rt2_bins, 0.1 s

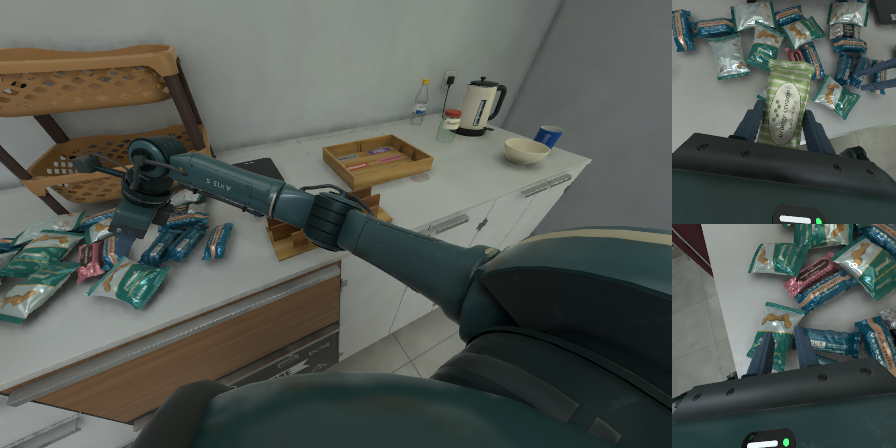R 572 164 1025, 14 63 -77, 97 -23 -1, 29. L 528 398 1122, 54 -25 -81, -42 -91 0, 52. Base. Head -30 42. Camera 102 -41 1347, 64 -37 -67, -50 -87 0

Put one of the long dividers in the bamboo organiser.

0 128 128 128 128 128 128 189 128 128 128 128 128 128 138 127 114 129 128 128
